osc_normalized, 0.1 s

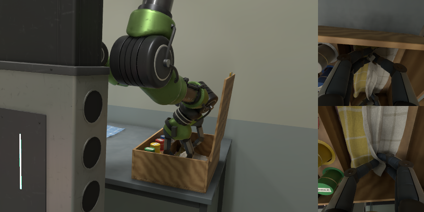R 291 -186 852, 0 -2 -100, 4 -100 2, 0, tips 0 10 139, 12 21 145, -12 21 145. L 483 -181 853, -1 -1 -100, 3 -100 1, 0, tips 0 7 141, 12 -6 144, -12 -5 145. Base. Camera -559 -436 1200, 92 34 -18, 36 -93 5

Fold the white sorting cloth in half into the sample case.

[-0.001, 0.007, 0.024, 0.015, -0.002, 0.000, 1.00, 0.000, 0.000, 0.000, 0.000, 0.000, 0.000, 0.000, 0.000, 0.000, 0.000, 0.010, 0.024, 0.016, -0.002, 0.001, 1.00, 0.000, 0.000, 0.000, 0.000, 0.000, 0.000, 0.000, 0.000, 0.000, 0.000, 0.000, 0.000]
